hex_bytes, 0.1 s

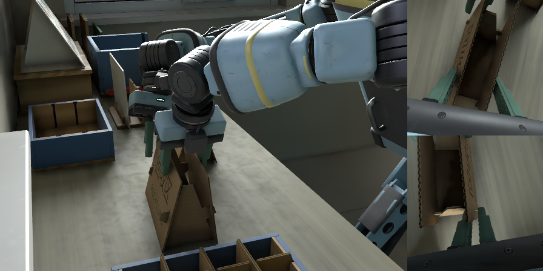R -103 410 863, -4 84 -54, -91 -25 -32, 12. L -36 382 749, -14 92 36, 94 1 34, 60. Camera 1268, 0 40 92, 100 0 0

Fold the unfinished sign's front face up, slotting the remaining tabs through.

7F87FE7E6800800800DD78008008007F68007FE890
